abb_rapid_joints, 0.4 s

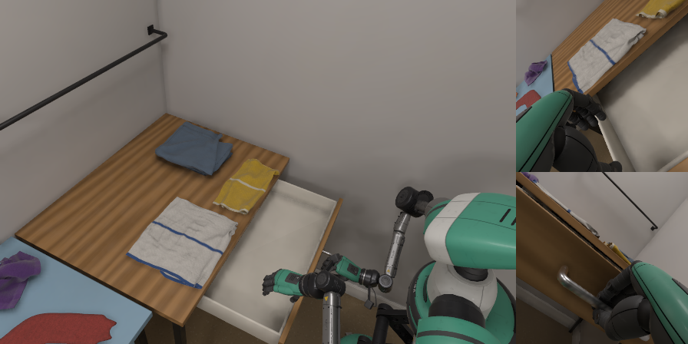R joints 46 54 -107 126 -53 -89 110, 378 -140 750, 65 -5 -75, 76 0 66, 0, tips 14 43 122, 20 53 125, 4 50 125, -13 56 122, -28 59 110. L joints 81 57 -74 131 45 -79 67, 477 115 938, 9 -1 -100, -99 13 -9, 58, tips 15 -10 124, 21 -83 125, 4 -83 125, -12 -84 122, -28 -86 109. Torso joints 219. Base. Camera 390 708 1952, 25 -70 -67, -91 -41 9
T_ROB_R: MoveAbsJ [45.6,54.1,-106.8,126.2,-53.2,-88.9,109.6], vmax, fine, tool0;
T_ROB_R: g_MoveTo 0.0;
T_ROB_R: Set_thumb [14.5,43.0,122.4];
T_ROB_R: Set_index [19.6,53.0,125.3];
T_ROB_R: Set_middle [3.7,49.7,124.6];
T_ROB_R: Set_ring [-12.5,55.7,121.8];
T_ROB_R: Set_little [-27.9,59.3,109.8];
T_ROB_L: MoveAbsJ [81.0,56.6,-73.8,131.4,44.8,-79.5,66.8], vmax, fine, tool0;
T_ROB_L: g_MoveTo 58.1;
T_ROB_L: Set_thumb [15.0,-10.0,124.2];
T_ROB_L: Set_index [21.2,-83.3,125.1];
T_ROB_L: Set_middle [4.3,-83.0,124.9];
T_ROB_L: Set_ring [-12.4,-83.7,121.6];
T_ROB_L: Set_little [-27.6,-86.3,108.8];
Set_torso [218.6];
Set_base [0.0,0.0,0.0];

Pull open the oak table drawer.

T_ROB_R: MoveAbsJ [44.7,54.2,-107.4,127.7,-54.6,-90.5,109.2], vmax, fine, tool0;
T_ROB_R: Set_thumb [19.6,71.3,106.8];
T_ROB_R: Set_index [19.0,33.4,115.9];
T_ROB_R: Set_middle [4.7,41.5,119.8];
T_ROB_R: Set_ring [-12.3,51.8,119.9];
T_ROB_R: Set_little [-27.0,56.6,109.2];
T_ROB_L: MoveAbsJ [80.9,56.9,-73.7,131.9,44.7,-79.5,67.0], vmax, fine, tool0;
T_ROB_L: g_MoveTo 58.2;
T_ROB_L: Set_thumb [15.4,-9.7,124.5];
T_ROB_L: Set_middle [4.3,-82.9,124.4];
T_ROB_L: Set_ring [-12.4,-83.8,121.6];
T_ROB_L: Set_little [-27.5,-86.4,108.8];
Set_base [0.2,0.0,0.0];
